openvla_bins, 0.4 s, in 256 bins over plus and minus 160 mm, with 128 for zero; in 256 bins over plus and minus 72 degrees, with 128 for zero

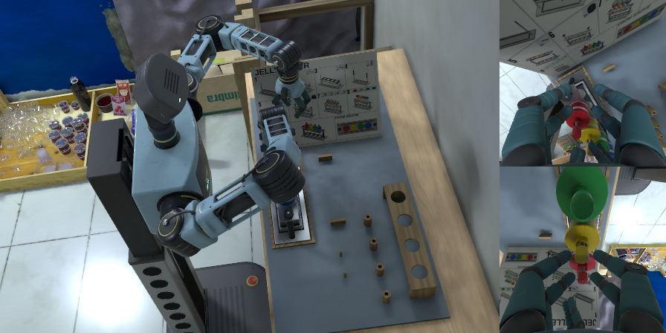R 88 -68 1787, 11 27 96, -99 15 7, 29, tips 18 -23 131, 19 22 131, -19 19 130, -19 -19 130. L 133 -181 1850, 13 60 79, 89 27 -36, 29, tips 19 23 131, 19 -23 131, -19 -22 131, -19 23 131. Base. Camera 1601, -14 -60 -79

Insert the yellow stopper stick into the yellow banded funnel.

130 119 102 125 127 125 66 128 128 128 128 128 128 128 129 128 128 128 128 128 128 128 128 128 128 67 128 128 128 128 128 128 128 128 128 128 128 128 128 128 128
